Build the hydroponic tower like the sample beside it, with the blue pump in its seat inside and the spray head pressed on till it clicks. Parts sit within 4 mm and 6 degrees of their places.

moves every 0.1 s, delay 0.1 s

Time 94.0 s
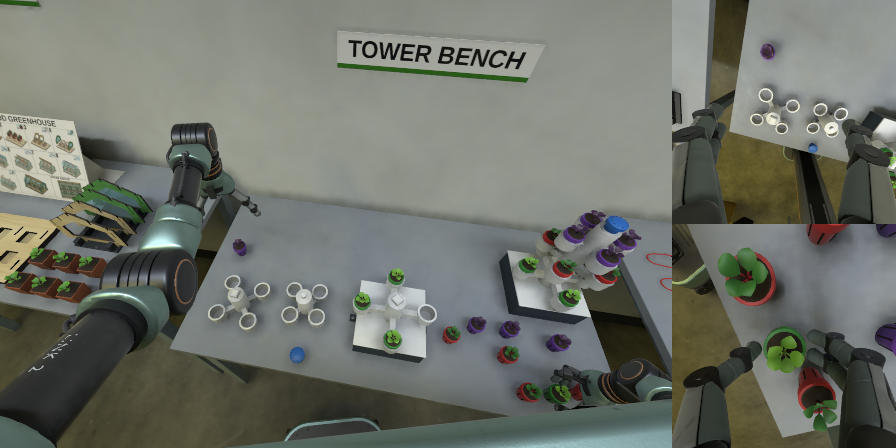C552 R646723285487599506543500590049t500467646i512533647m488533646e614609241 L425653382500600500600500508126t500575645i512426647m488426647e432598302 E495552

Rt500505500i500495500m500495500
Rt500505500i500495500m500495500
Rt500501500i500498500m500500501
Rt500504499i500498500m500498500
Rt500507498i500495499m500495499
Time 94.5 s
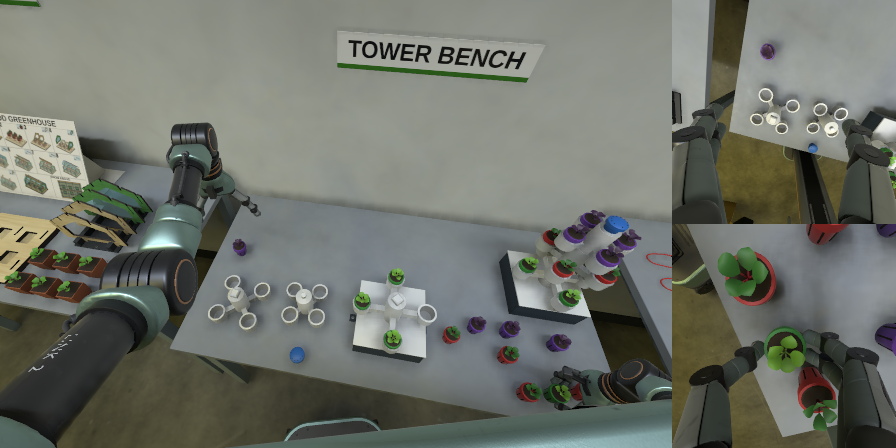C552 R646723285487599506543500590041t500471646i512528647m488528647e614609240 L426653382500600500600500508126t500575645i512426647m488426647e432598302 E495552

R500497499t500510497i500493498m500493498
R500492499
R500485499t500510498i500492498m500492498
R498473501 L499499498
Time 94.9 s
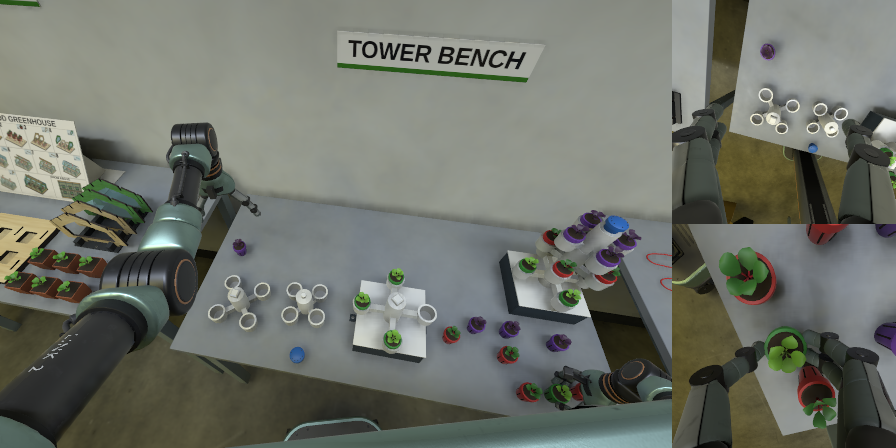C552 R646722284488599506543500590039t500472645i512528647m488528647e614608239 L425653382500600500600500508126t500575645i512426647m488426647e432598302 E495552

R496463503
R489456508500500500500
R481454514499500500500
R469460519
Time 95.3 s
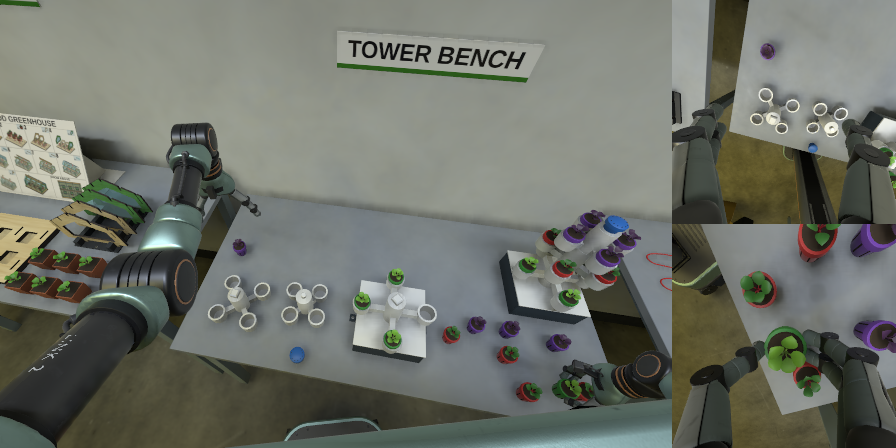C552 R645709286488599506543500590039t500472646i512528647m488528647e624595233 L425653382500600500600500508126t500575645i512426647m488426647e432598303 E495552

R461468523499500499500
R454477524498499499500
R452483524
R451487523499500500500
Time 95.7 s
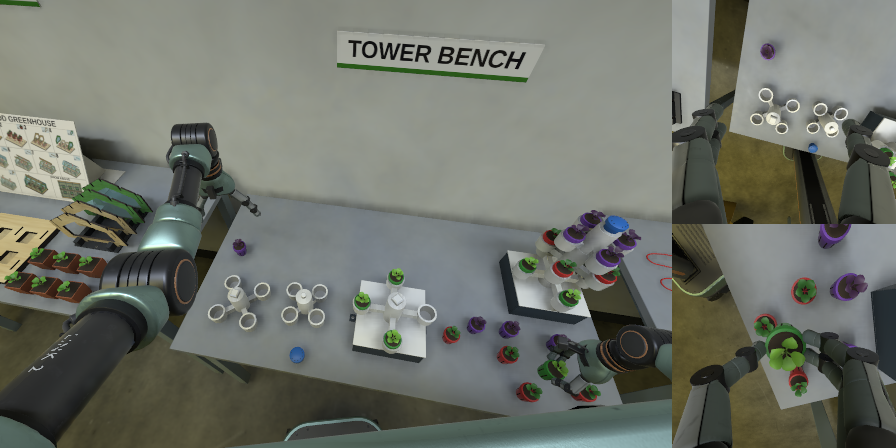C552 R633697294489599504542501591038t500473646i512528647m488528647e631582236 L425653382500600500600500508126t500575645i512426647m488426647e432598303 E495552

R450489522499500500500
R449489523499499500500
R450490522
R450489523
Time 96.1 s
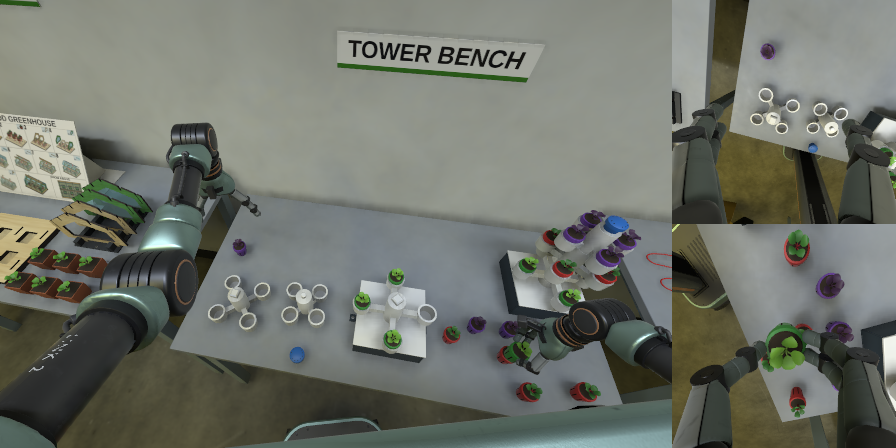C552 R610692305490599502541503591038t500473646i512528647m488528647e625593236 L425653382500600500600500508126t500575645i512426647m488426647e432598302 E495552

R450488522
R450487523
R451486523
R452485524501500501500
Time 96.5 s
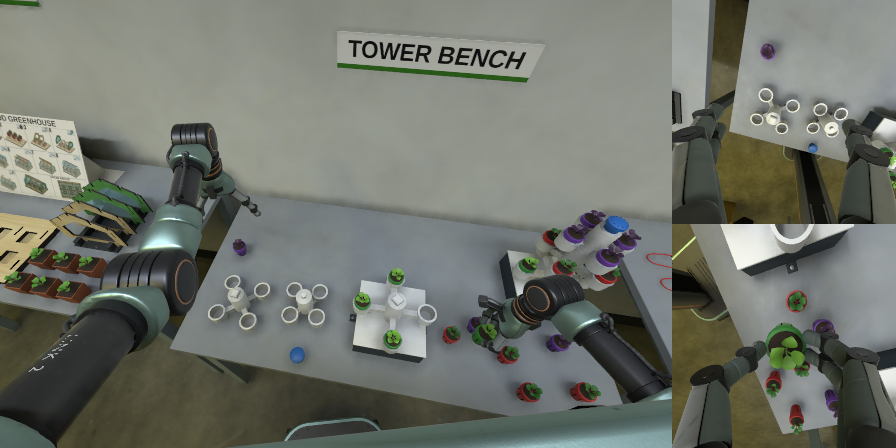C552 R590687315490599502541503591038t500473646i512528647m488528647e611611237 L426653382500600500600500508126t500575645i512426647m488426647e432598302 E495552

R454485524
R454487525502501501500
R458492524503502502500
R470504517
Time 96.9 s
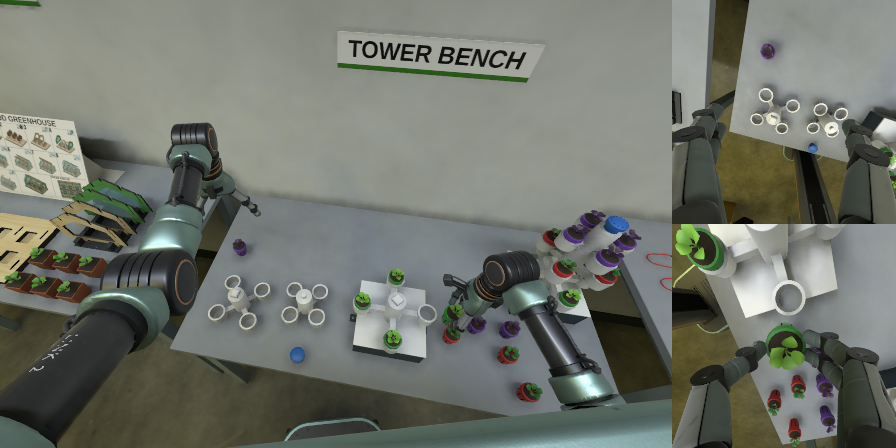C552 R574682324489599503541502591038t500473646i512528647m488528647e591626245 L426653382500600500600500508126t500575645i512426647m488426647e432598302 E495552

R483514510502501501500
R493514504
R498508501
R501503499
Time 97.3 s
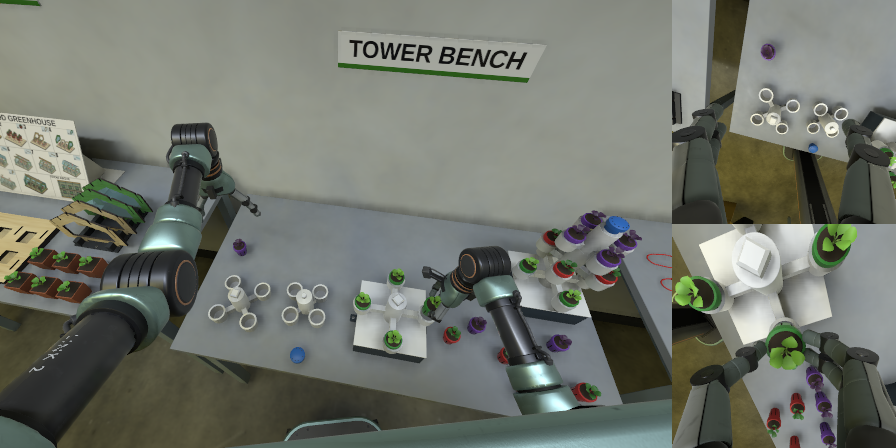C552 R563685331487599506543500590038t500473646i512528647m488528647e580630248 L426653382500600500600500508126t500575645i512426647m488426647e433598302 E495552

hold
hold
hold
hold
hold
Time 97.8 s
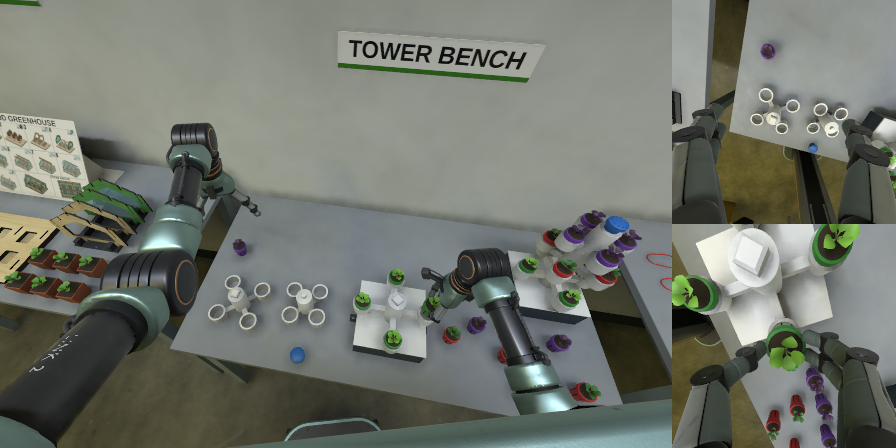C552 R563686331487599506543500590038t500473646i512528647m488528647e580630248 L426653382500600500600500508126t500575645i512426647m488426647e432598302 E495552

hold
R500500498
hold
R500499499
hold
R500499499
R499504499
R499510498499500499500
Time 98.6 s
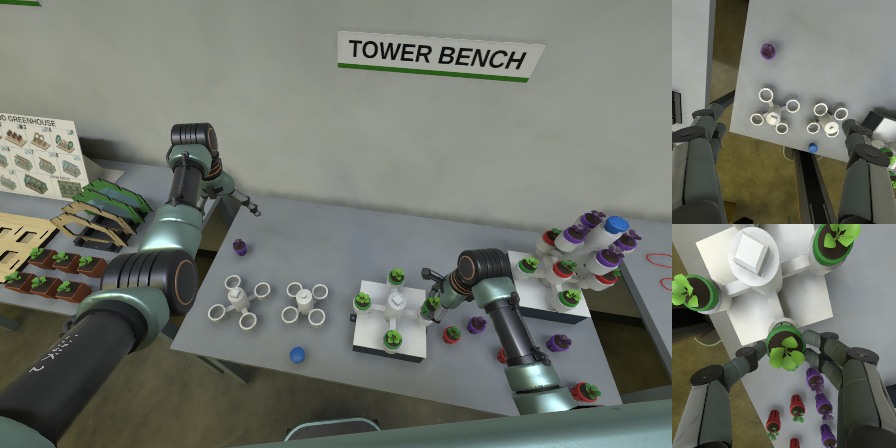C552 R563687331487599506543500590038t500473646i512528647m488528647e580630248 L426653382500600500600500508126t500575645i512426647m488426647e432598302 E495552

R499515498
R499518499500500500500
R499517499
R500514499
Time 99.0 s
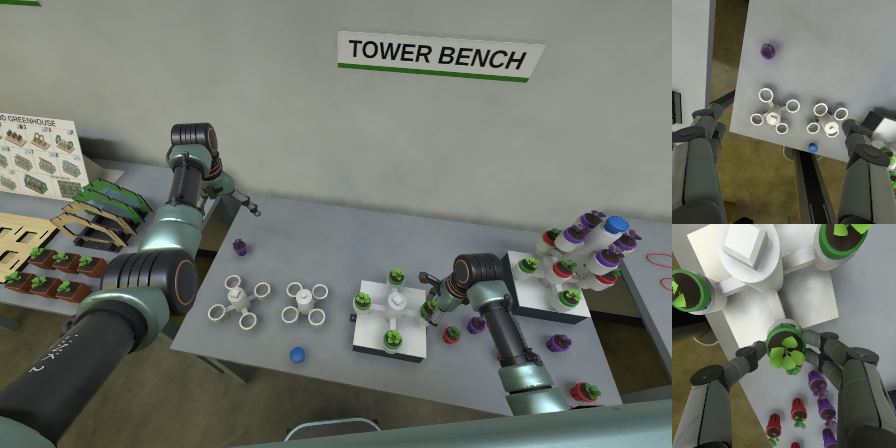C552 R562692331488599505543500590038t500473646i512528647m488528647e577631248 L426653382500600500600500508126t500575645i512426647m488426647e432598302 E495552

R500508499
R500504499
hold
hold
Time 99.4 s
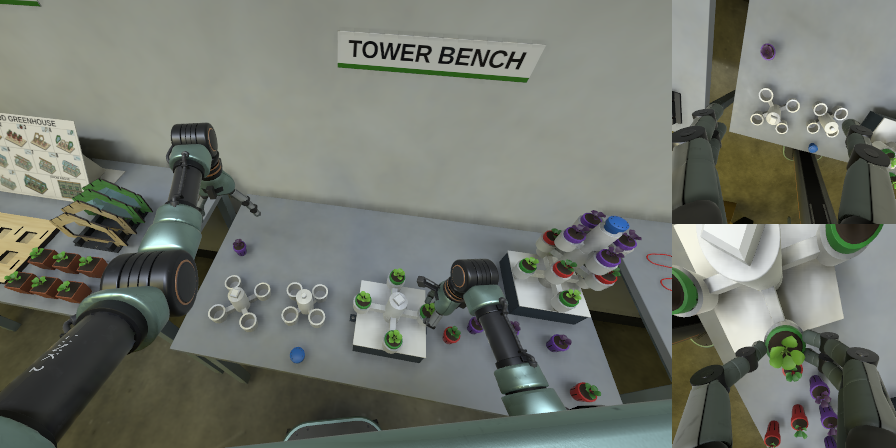C552 R563697331488599506543500590038t500473646i512528647m488528646e576631248 L426653382500600500600500508126t500575645i512426647m488426647e432598302 E495552

hold
hold
hold
hold
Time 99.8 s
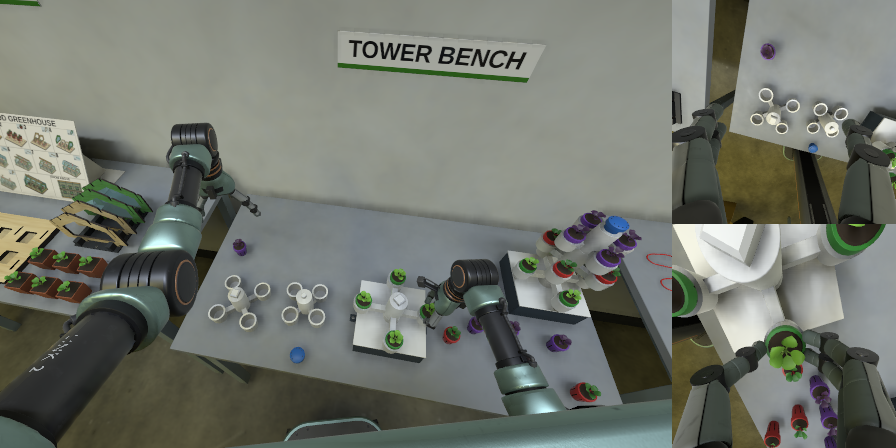C552 R563697331488599506543500590038t500473646i512528647m488528646e576631248 L426653382500600500600500508126t500575645i512426647m488426647e432598302 E495552

hold
hold
hold
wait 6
Rt500506498i500495499m500495499 L499505495502502499500t500494500i500506500m500506500
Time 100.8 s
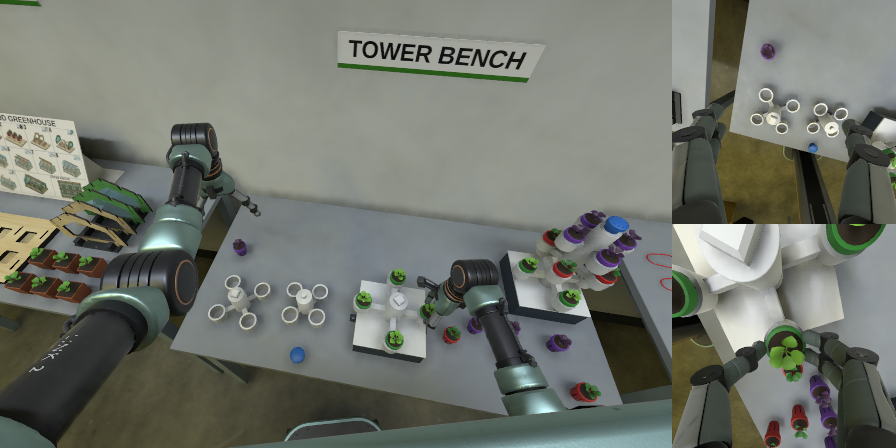C552 R563697331488599506543500590038t500473646i512528647m488528646e576631248 L426653382500600500600500508126t500575645i512426647m488426647e432598302 E495552

R500497499t500501500i500499500m500499500 L498513491504505498500t500488500i500512500m500512500
R499493499t500499500i500501500m500501500 L496525485508508496500t500488500i500512500m500512500
R499488499t500498500i500503500m500503500 L494533480512511495500t500490500i500511500m500511500
R500479499t500497500i500504500m500504500 L493544471516513494500t500493500i500511500m500511500
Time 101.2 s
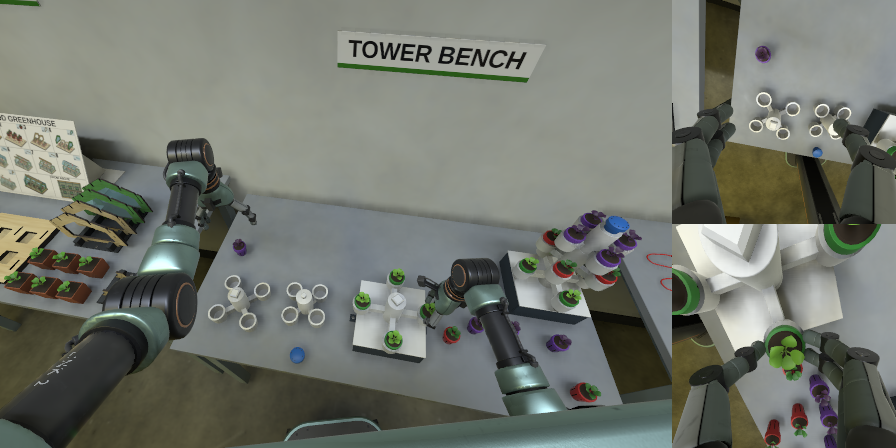C552 R562696331487599506543500590040t500471646i512528647m488528647e576631248 L425658379503600505600497502111t500565646i512436647m488436647e431605296 E495552

R503471497501499501500t500494500i500506500m500506500 L493550465521515494500t500494500i500511500m500511500
R511470490503498504500t500486500i500513500m500513500 L492554460525516494500t500495500i500511500m500511500
R519477480505497508500t500484500i500514500m500514500 L492552458527515495500t500494500i500504500m500504500
R523491470507496512500 L494549459527513497500t500493500i500504500m500504500
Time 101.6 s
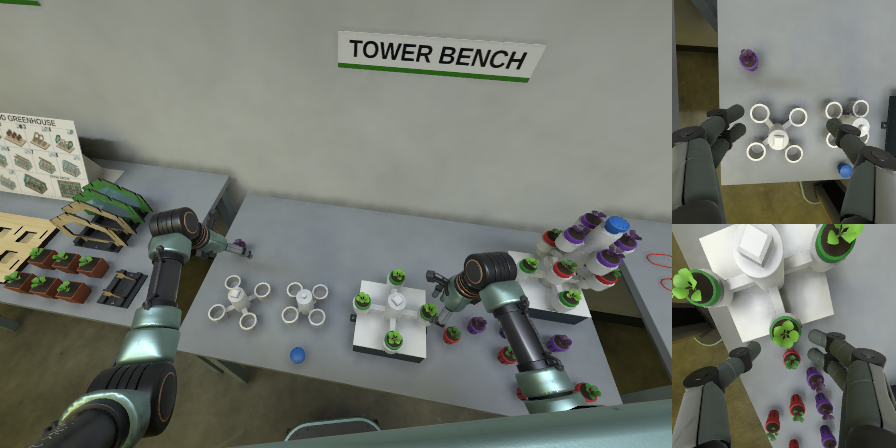C552 R565685328484598508542499591058t500462646i512537647m488537647e584629246 L422681365516592534597491477089t500556646i512450647m488450647e425625269 E495552

R522504464507497515500 L495547461525511498500t500492500i500503500m500503500
R518512463507500516500m500503500 L496538471520507498500t500501500
R513513468506502515500 L496529483513504499500t500491500i500511499m500511499
R508512475504503512500 L497520492507502500500t500498500i500501500m500501500
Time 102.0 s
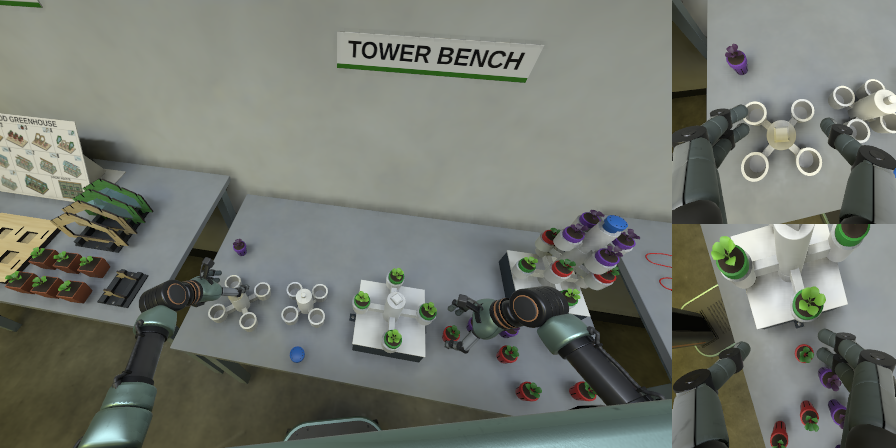C552 R572687316465592517540498592076t500453646i512545647m488545647e608613233 L420698353525577559593498462081t500551646i512453647m488453647e417631245 E495552

R505510482502503509500 L499512497i500502500m500502500
R502506490501502505500 L500504499t500500499i500496500m500496500
R502504494501501503500
hold
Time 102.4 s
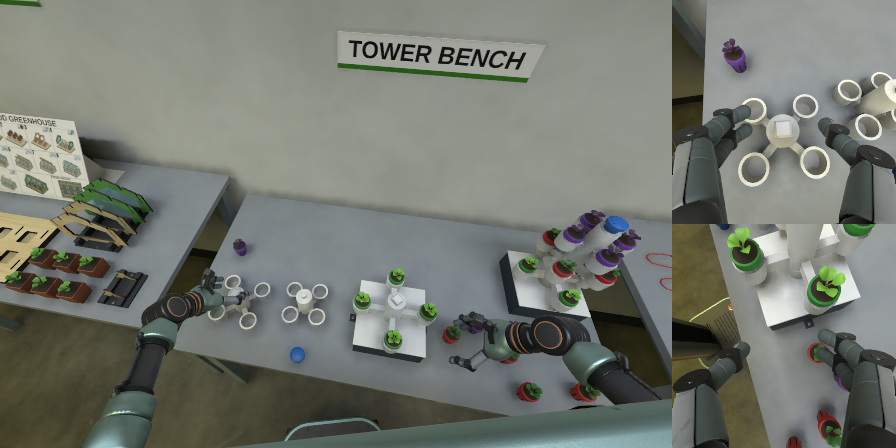C552 R574690309455587521543500590076t500453646i512545647m488546647e616604227 L420702351526575561592500461074t500547646i512456647m488456647e418631242 E495552

R500500498
hold
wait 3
L500498499
L500498498
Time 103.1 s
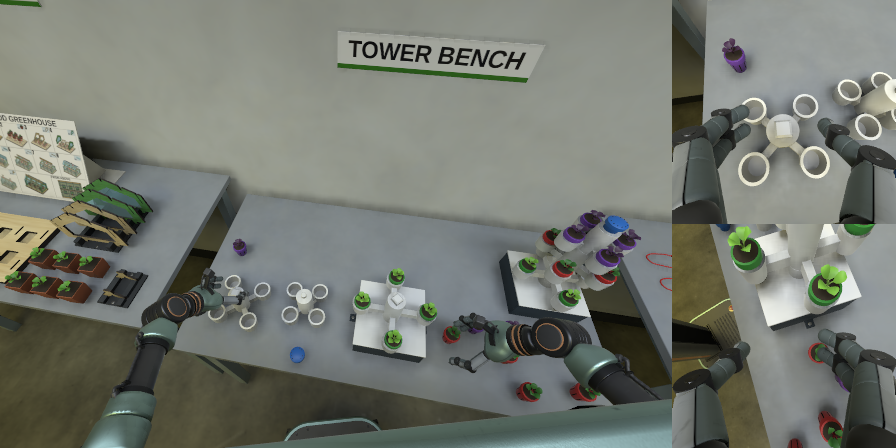C552 R574691309455587521543500590076t500453646i512545647m488546647e616604227 L420702351526575561592500461075t500547645i512454646m488454646e418631242 E495552

hold
hold
hold
L500506499501500500500t500495500i500504500m500504500
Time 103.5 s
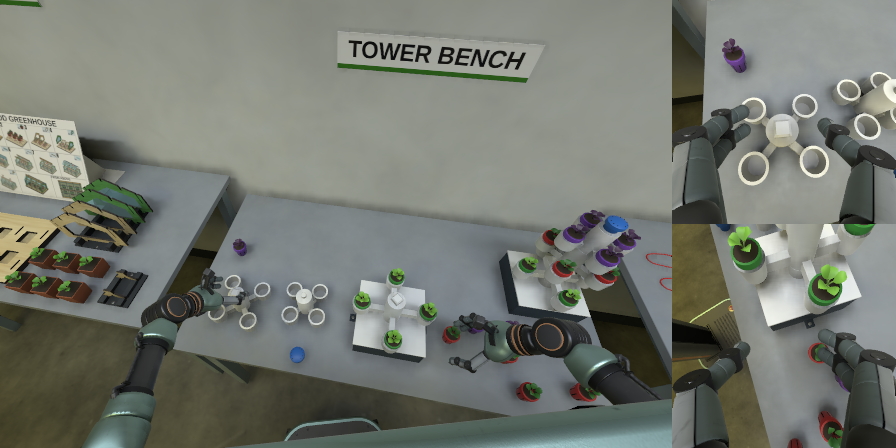C552 R574691309455587521543500590076t500453646i512545647m488546647e616604227 L420702351526575561592500461075t500547645i512454646m488454646e418631242 E495552

L500514499i500505500m500505500
L500523499t500495500i500505500m500505500
L499527499t500495500i500505500m500505500
L500526499t500495500i500505500m500505500
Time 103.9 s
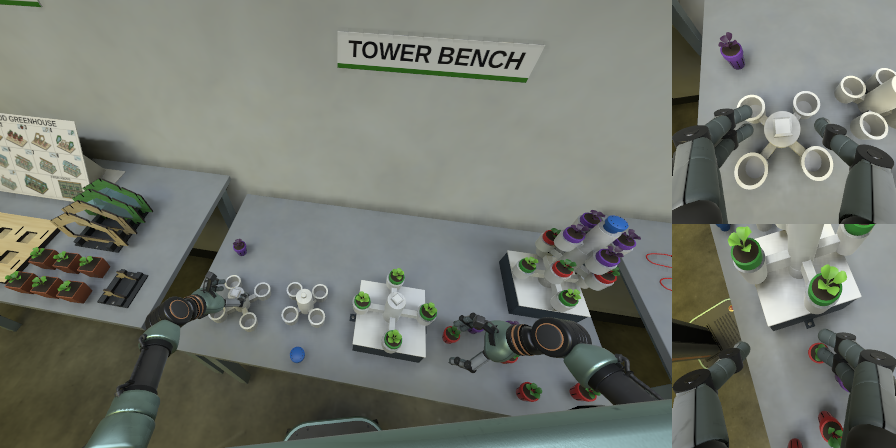C552 R574691309455587521543500590076t500453646i512545647m488546647e616604227 L420707351526574562592500461067t500542645i512458646m488458646e419631244 E495552

L500522499t500495500i500505500m500505500
L500513499t500495500i500505500m500505500
L499506498t500495500i500505500m500505500
Lt500495500i500505500m500505500
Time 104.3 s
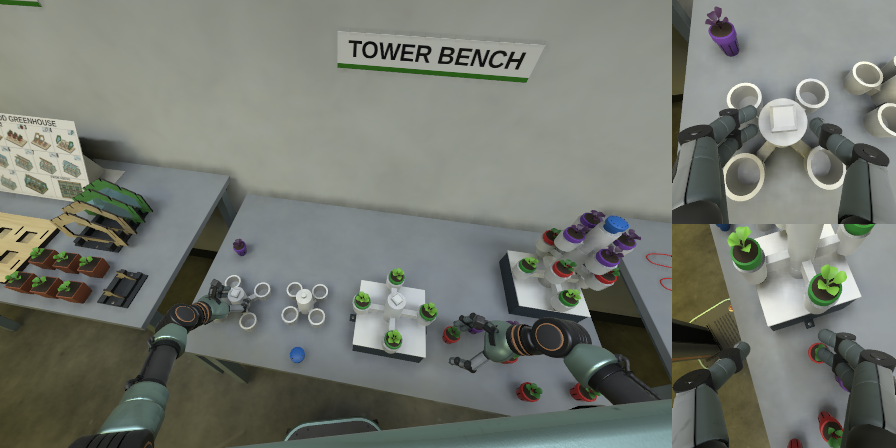C552 R574691309455587521543500590076t500453646i512545647m488546647e616604226 L420717351526574562592500461056t500537645i512463646m488463646e420631249 E495552

Lt500495500i500505500m500505500
Lt500495500i500505500m500505500
Lt500495500i500505500m500505500
Li500503500m500503500
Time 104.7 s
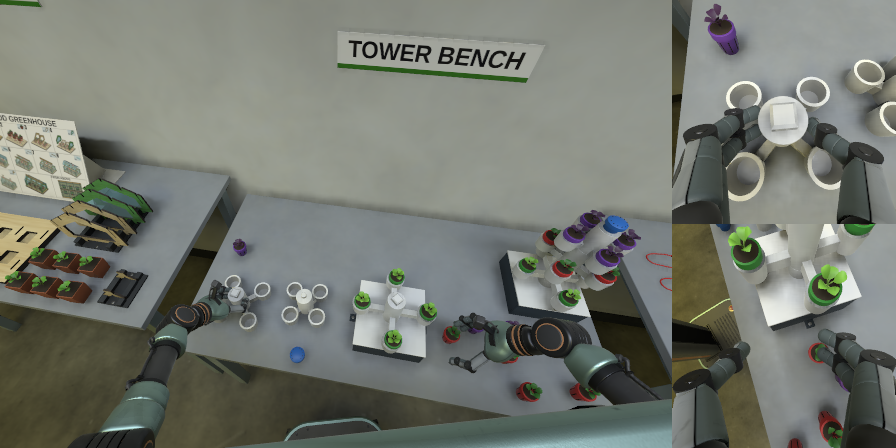C552 R574691309455587521543500590076t500453646i512545647m488546647e616604227 L420717351526574562592500461046t500532645i512468647m488468647e420631250 E495552

Lt500486497i500511498m500510498
Lt500476492i500518495m500518495
Lt500473490i500521494m500521494
L500498499t500472490i500523494m500522494
L501492499t500473490
L503484499501502499500
L509474497500507499500
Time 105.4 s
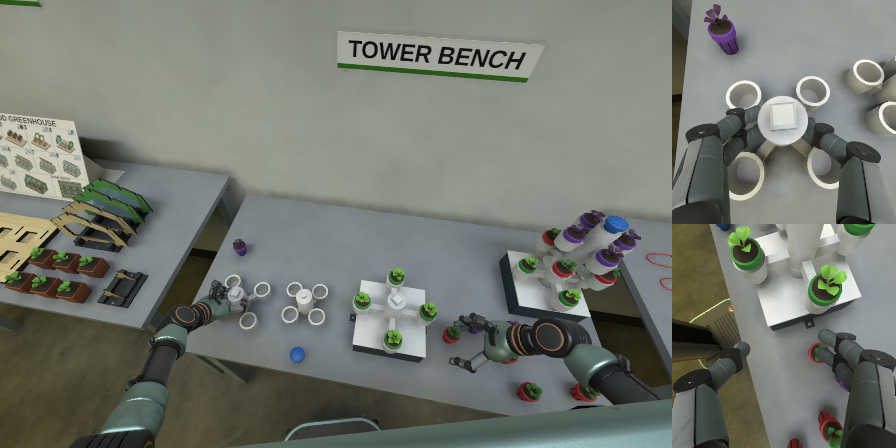C552 R574691309455587521543500590076t500453646i512545647m488546647e616604226 L420716350526574562592500461042t500529645i512470647m488470646e420631248 E495552

L517466495500513499500
L527459493500519499500
L536454491500525499500
L542454491500528499500
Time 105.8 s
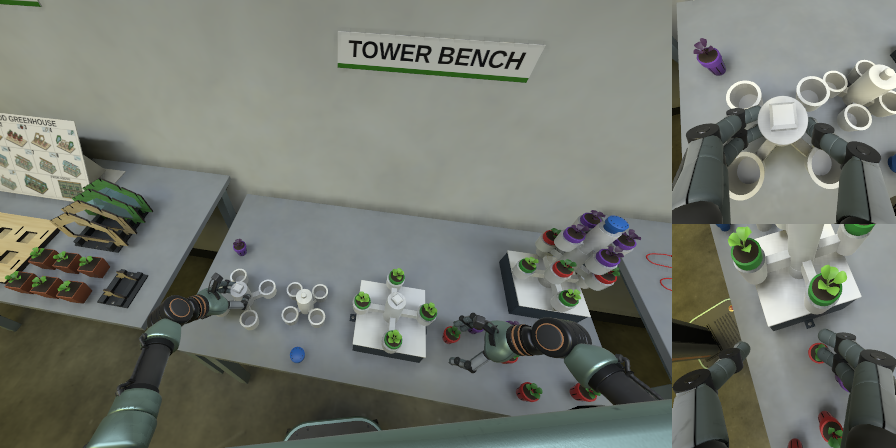C552 R574691309455587521543500590076t500453646i512545647m488546647e616604227 L425706349534574558586499450042t500529645i512470647m488470646e419631243 E495552

L545455492500529499500
L547455492500531499500
L548456492501531499500
L550456493501531499500
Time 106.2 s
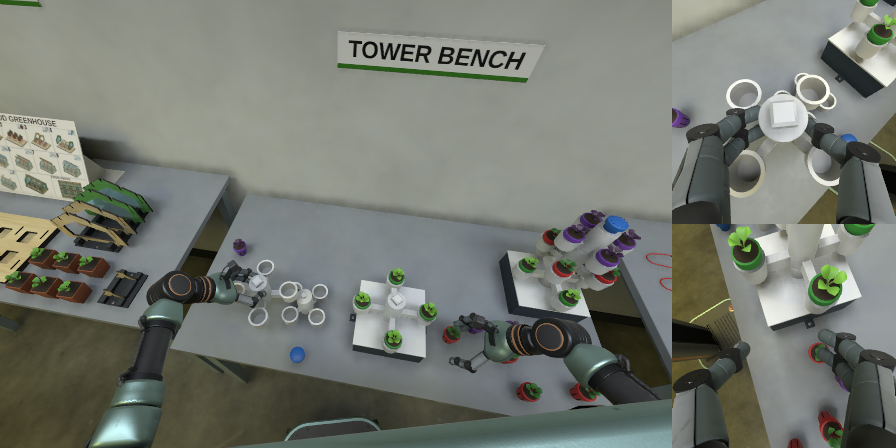C552 R574691309455587521543500590076t500453646i512545647m488546647e616604227 L445686345556574537557499418041t500529645i512469647m488472646e422632245 E495552

L550457493501530499500
L546460494501527499500
L543464494500524500500
L536470495500520500500
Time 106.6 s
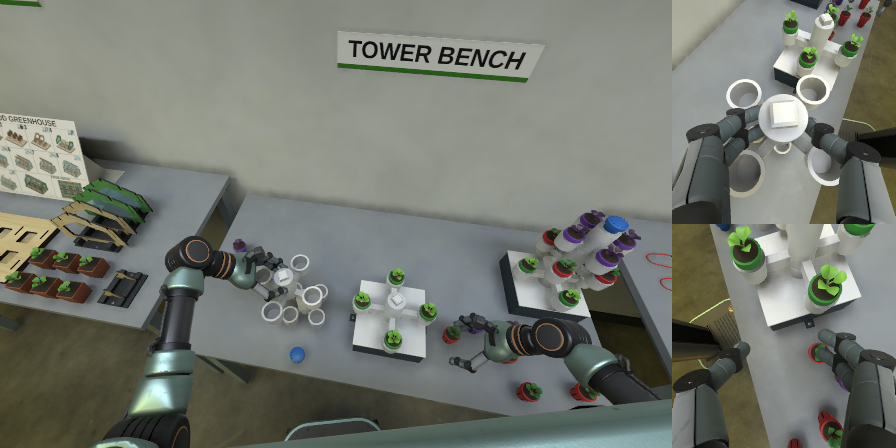C552 R574691309455587521543500590076t500453646i512545647m488546647e615604226 L465669342567573513519500402041t500529645i512469647m488472646e433631255 E495552

L526478497500515500500
L515486498500509499500
L507492498500504499500
hold
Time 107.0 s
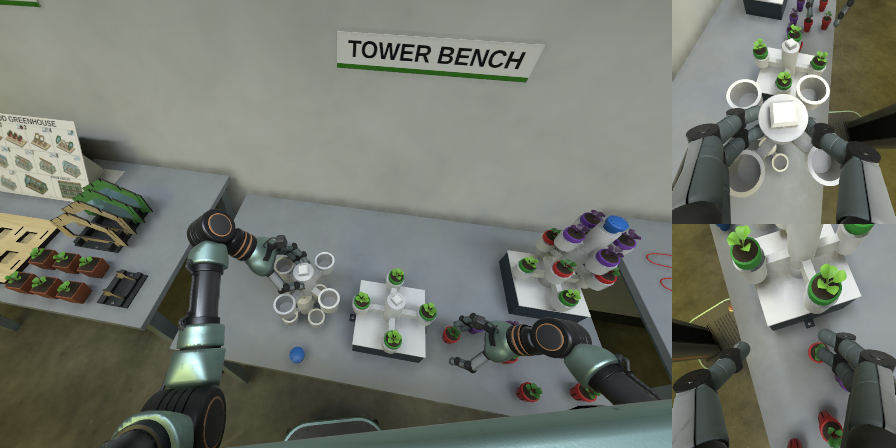C552 R574691308455587521543500590076t500453646i512545647m488546647e615604226 L477660340567574498497500400041t500529645i512469647m488472646e443629263 E495552

L500498499
hold
hold
Li500524493m500519495 B500496495
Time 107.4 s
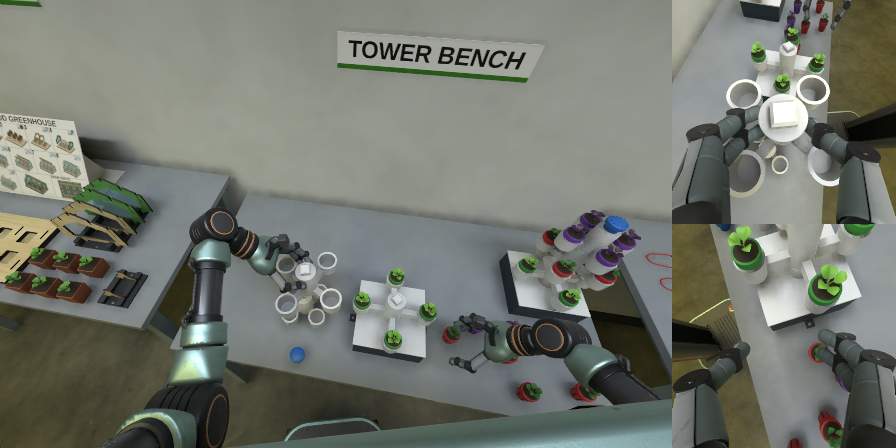C552 R574691308455587521543500590076t500453646i512545647m488546647e616604226 L478659340568573497496500400041t500529645i512469647m488472646e444629263 E495552

B498486482
B495472464
B492460447
B490453438
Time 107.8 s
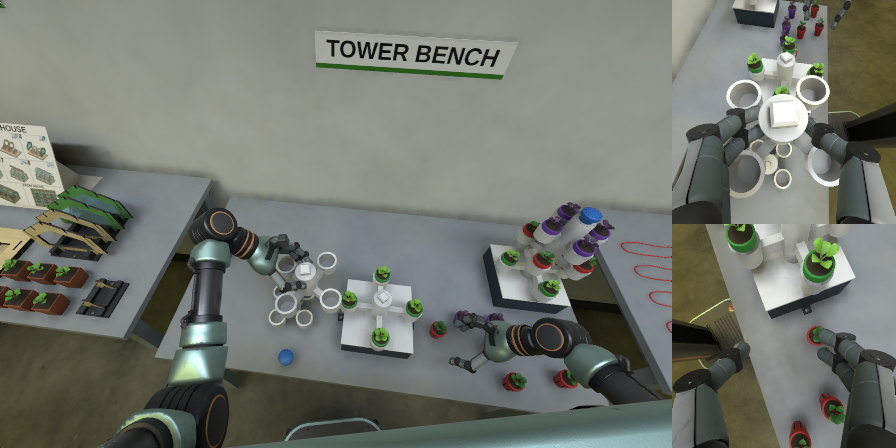C552 R576690308456587521543500590076t500453646i512545647m488546647e619604226 L479660340569573497496500400041t500529645i512469647m488472646e447629263 E495552

B490451437
B491456443
B494468457
B497484476
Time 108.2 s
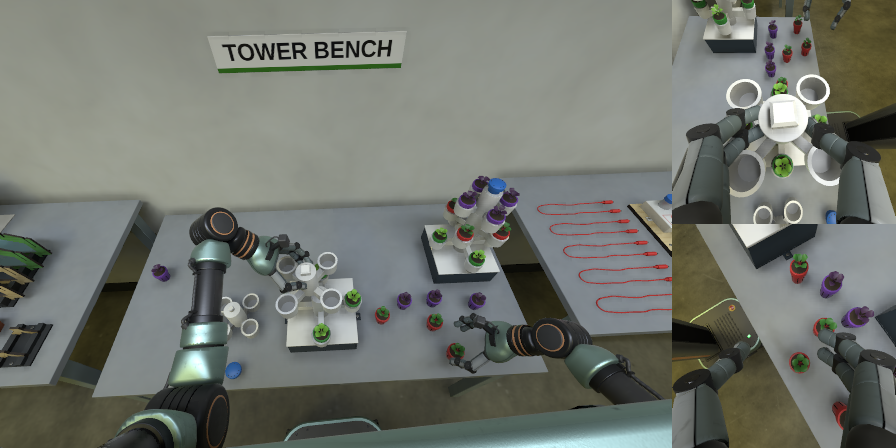C552 R573691308454586521543500590076t500453646i512545647m488546647e611604228 L476659340567574497496500400041t500529645i512469647m488472646e438629262 E495552

hold
hold
hold
hold
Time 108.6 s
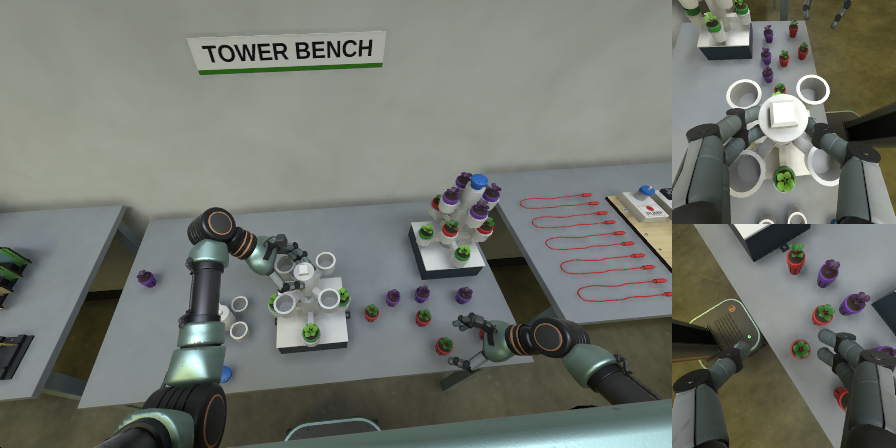C552 R574690309455587521543500590076t500453646i512545647m488546647e616604226 L477660340568573497496500400041t500529645i512469647m488472646e444629263 E495552

hold
hold
hold
hold
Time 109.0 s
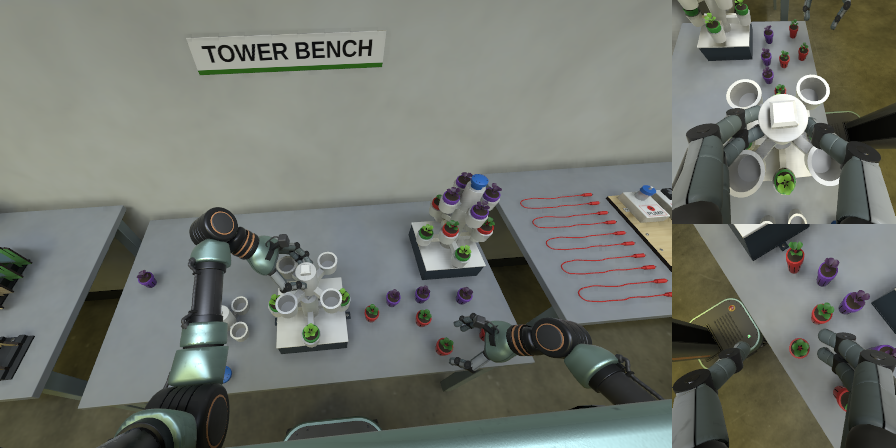C552 R574691308455586521543500590076t500453646i512545647m488546647e614604226 L477659340568574497496500400041t500529645i512469647m488472646e443629263 E495552

hold
hold
L500503499
L501508499
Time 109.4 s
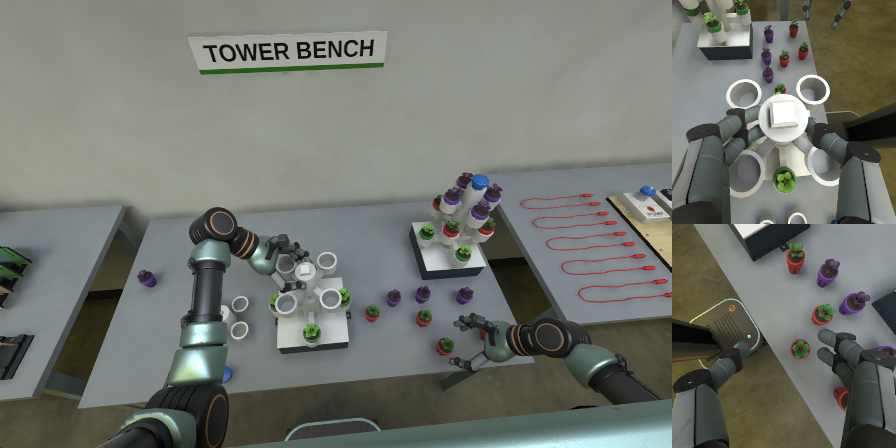C552 R574691308455587521543500590076t500453646i512545647m488546647e616604226 L478659340568573497496500400041t500529645i512469647m488472646e444629263 E495552

L501512498500501500500
L500513499501501500500
L499509499
L498505499
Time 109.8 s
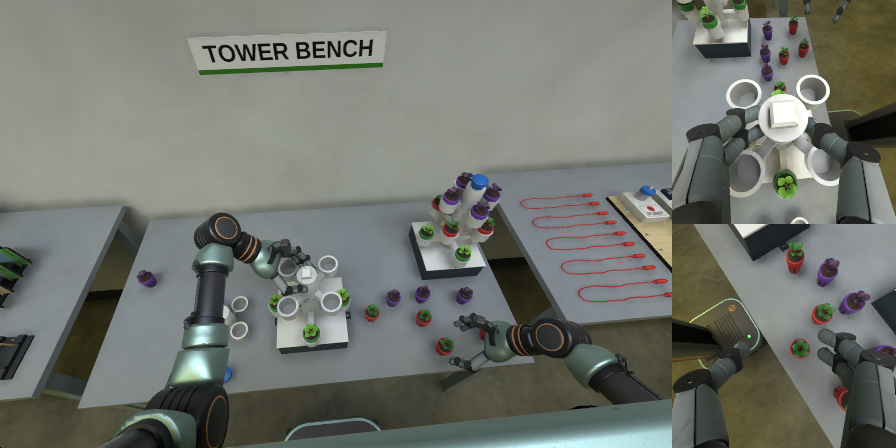C552 R574691308455587521543500590076t500453646i512545647m488546647e615604226 L478665340568573497495500400041t500529645i512469647m488472646e443629263 E495552

hold
hold
hold
L499500499500500501500
L499501499500501502500
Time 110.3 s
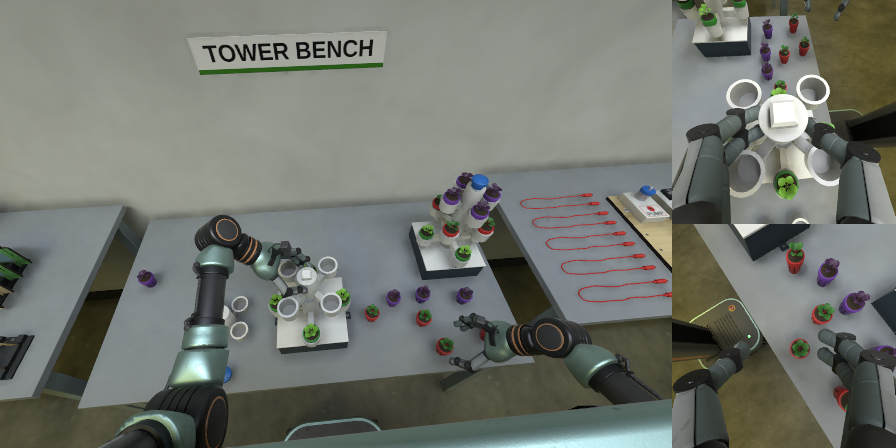C552 R574691308455587521543500590076t500453646i512545647m488546647e615604226 L478666340568574497495500400041t500529645i512469647m488472646e443629263 E495552

L499502499500501502500
L499503499
L499504499
L499504499
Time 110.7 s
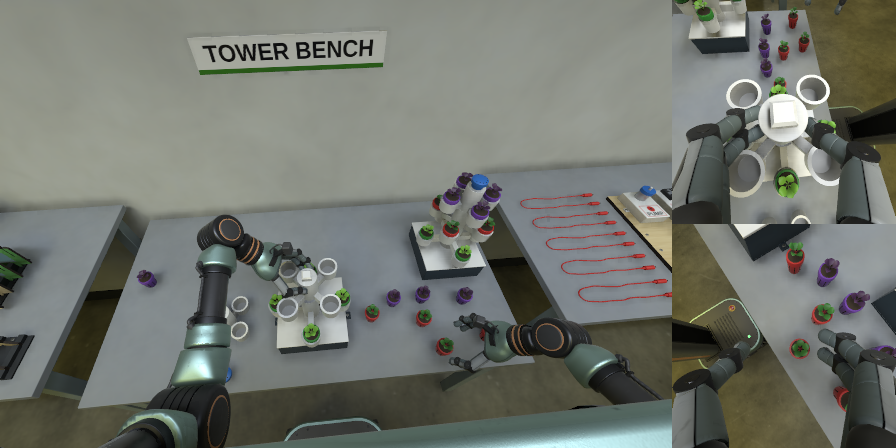C552 R574691308455587521543500590076t500453646i512545647m488546647e615604226 L478667340566575496494500400041t500529645i512469647m488472646e444629263 E495552

L499503499
L499503499
L499504499
L499504499
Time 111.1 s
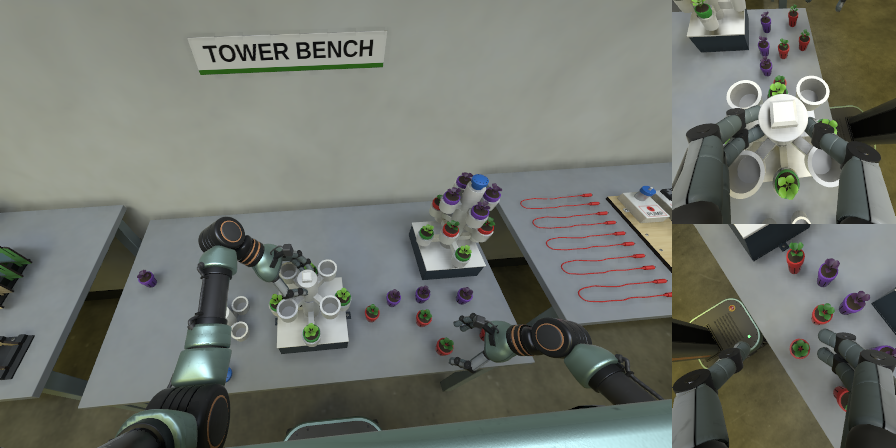C552 R574691308455587521543500590076t500453646i512545647m488546647e616604226 L478669340566575496494500400041t500529645i512469647m488472646e444629263 E495552

L499504499
L499504499
L499502499
hold
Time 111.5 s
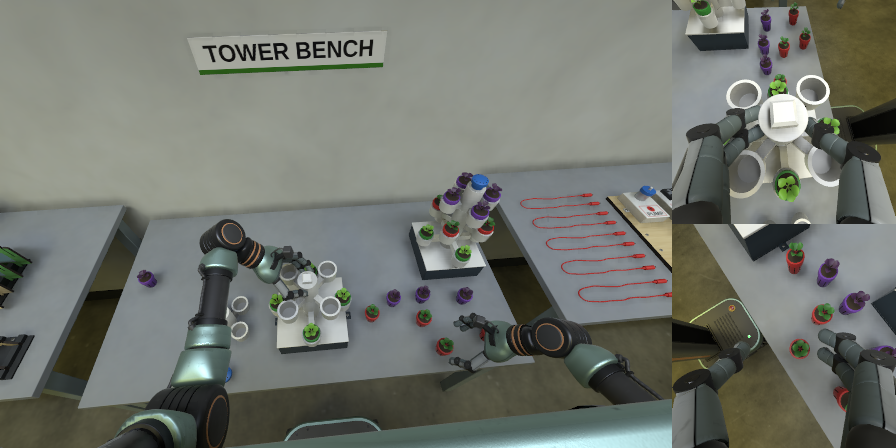C552 R574691309455587521543500590076t500453646i512545647m488546647e615604226 L478671340566575496494500400041t500529645i512469647m488472646e444629263 E495552

L500501499
hold
hold
hold
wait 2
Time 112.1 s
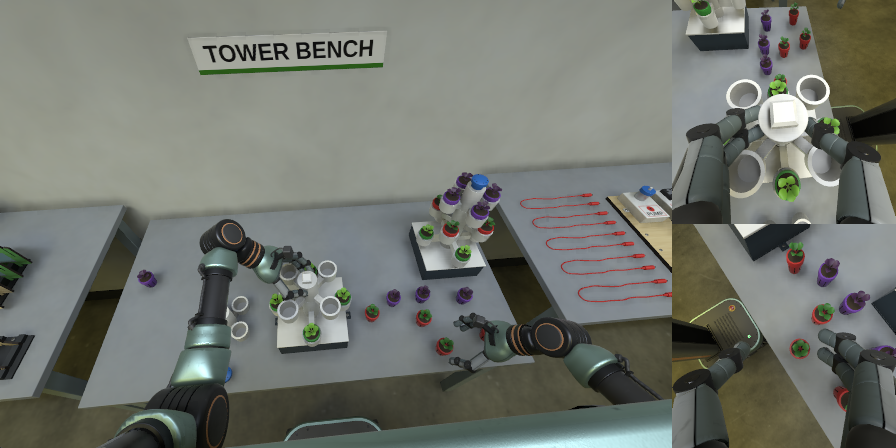C552 R574691309455587521543500590076t500453646i512545647m488546647e615604227 L478671341566575496494500400041t500529645i512469647m488472646e444629263 E495552

hold
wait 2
R502506502500498500500t500501500m500499500 Lt500477492i500521494m500516496
R504514506500495500500t500503500i500498500m500498500 L499499499t500490498i500509498m500507499
R506524512500492500500t500500499i500500499m500500499 L499494499500500501500t500501500i500499500m500499500
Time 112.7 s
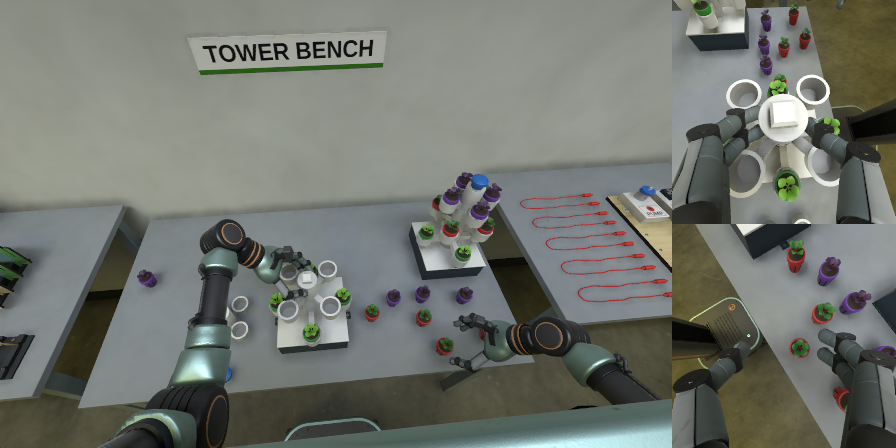C552 R575692309455587521542500591076t500453646i512545647m488546647e615605227 L478671341566575497494500400041t500529645i512469647m488472646e444629263 E495552

R508531515500489499500t500503500i500497500m500498500 L498488499t500502500i500498500m500498500
R507532513500489500500t500499500i500501500m500501500 L491480500500497500500t500503500i500497500m500497500
R504527509500491500500i500501500m500500501 L481476500499493500500t500503500i500496500m500496500
R502517504t500499500 L469484498497488502500t500510500i500491500m500490500
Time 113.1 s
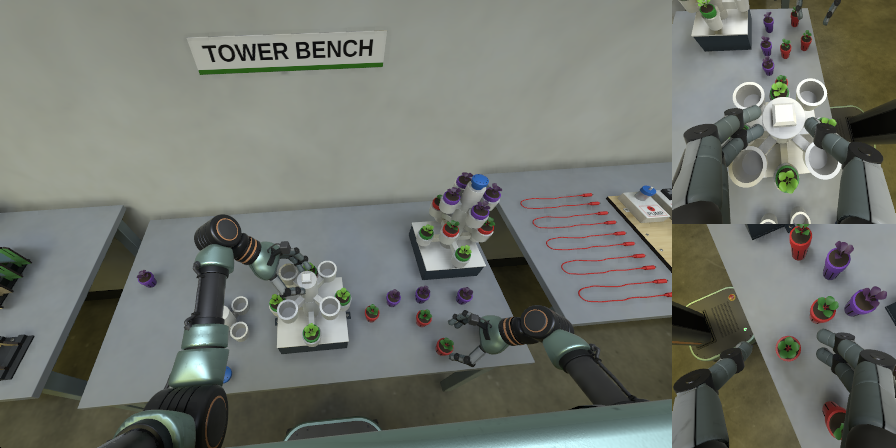C552 R578705314451586514528501596073t500455646i512544647m488545647e604616234 L475665341565576498497500400047t500532645i512467647m488469646e443629263 E495552

R500508501 L461496495496484503500t500515500i500488500m500486500
R499502499 L458508491497482503500m500488500
Rm500500499 L460513489498481504500
R500499499 L464517488498481505500
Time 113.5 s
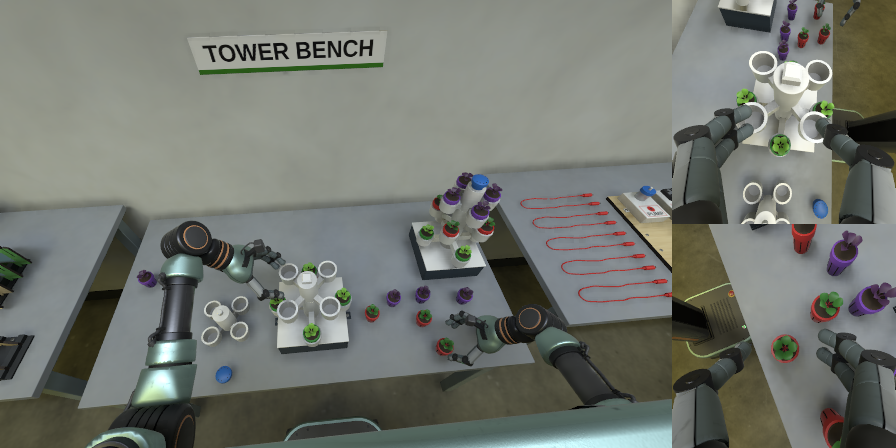C552 R578709315451587512525500597074t500454646i512545646m488545647e601620238 L460665339561579509520496402072t500546645i512456647m488456647e432631257 E495552

L466519487498481506500
L468521486499482507500m500499500
L470520485500483507500
L476517488500486506500
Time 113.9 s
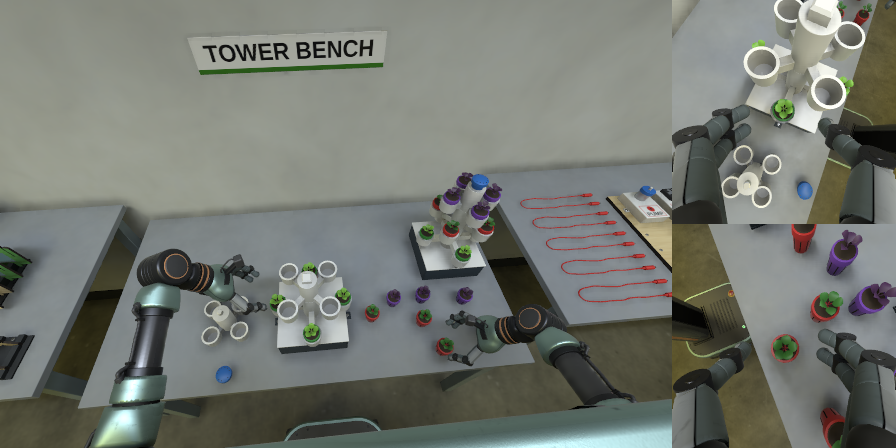C552 R578709315452587513526500597074t500454646i512545646m488545646e601620238 L446673335550584522545497411075t500547645i512455647m488455647e423632244 E495552

L482513491500489505500
L489508495500494504500
L495504497500497502500
hold
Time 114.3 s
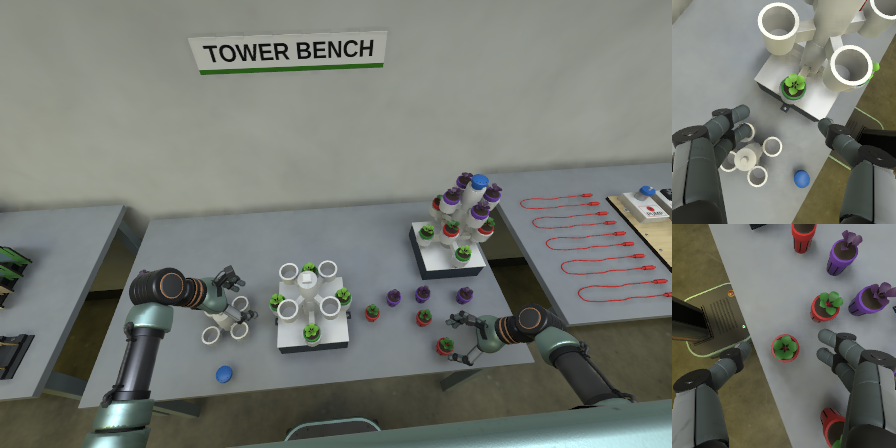C552 R579708316452587513526500597074t500454646i512545646m488545646e601620239 L440678332541587528556500417075t500547645i512455647m488454647e420632236 E495552

hold
hold
R500506499t500505500i500495500m500495500
R500514499
R499523499501499500500i500495500m500495500
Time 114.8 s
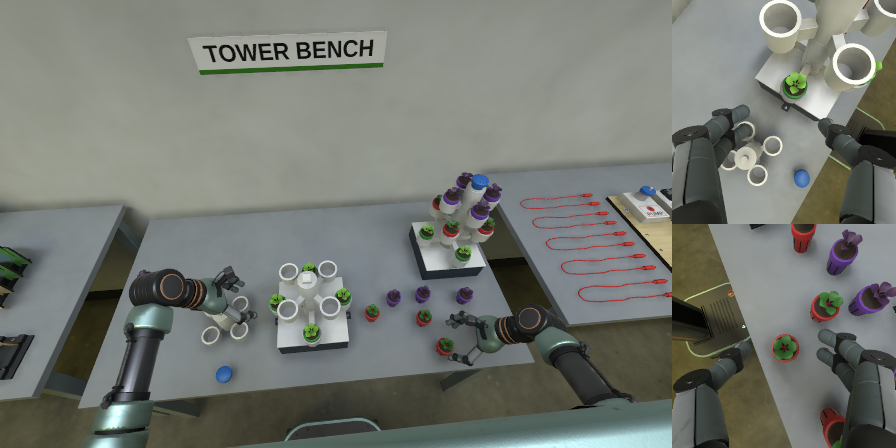C552 R579709316452587513526500597073t500455646i512545646m488544646e600620239 L439678332541587528557500418075t500547645i512455647m488454647e420632236 E495552

R499527499t500505500i500495500m500495500
R500526499t500505500i500495500m500495500
R500520499i500495500m500495500
R500512499t500505500i500495500m500495500
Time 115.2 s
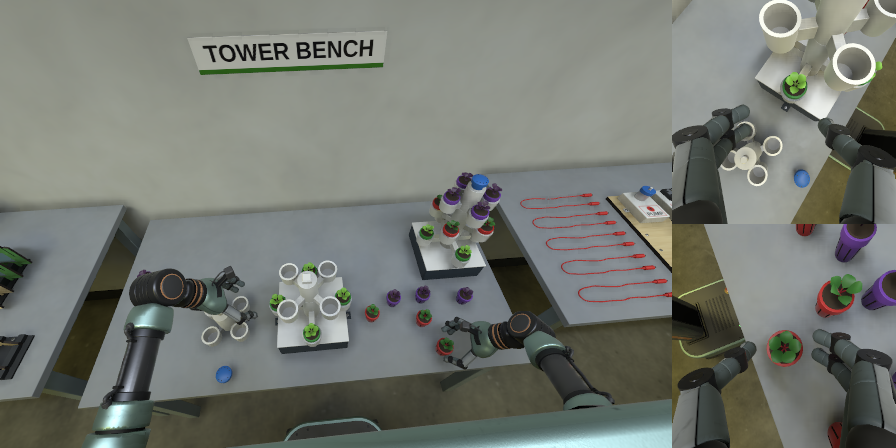C552 R578719315451586513525500597062t500460646i512539646m488539646e595624244 L439679332541587528557500418075t500547645i512455647m488454647e420632236 E495552

R500506499t500505500i500495500m500495500
Rt500505500i500495500m500495500
Rt500505500i500495500m500495500
R500499499t500505500i500495500m500495500
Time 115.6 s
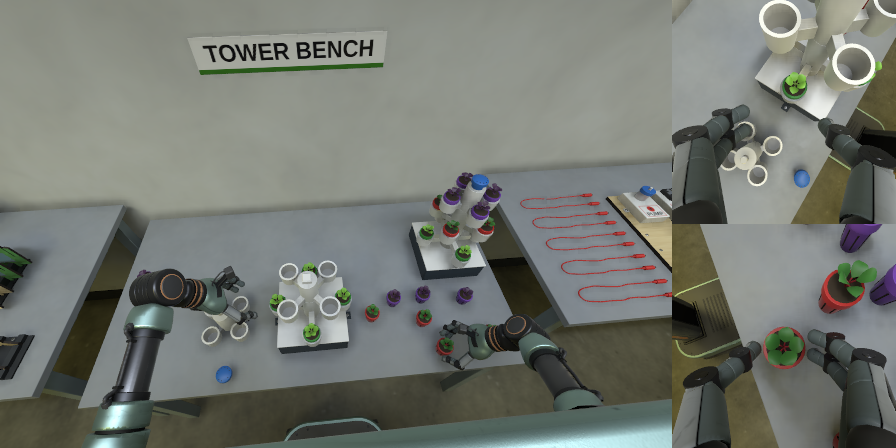C552 R579723315451586513525500597050t500466646i512533647m488533646e593625246 L439678332541587528557500418075t500547645i512455647m488454647e420632236 E495552

Rt500505500i500495500m500495500
Rt500506500i500495500m500495500
Rt500501500i500495500m500501500
Rt500503499i500498500m500499500
Rt500507498i500496499m500496499
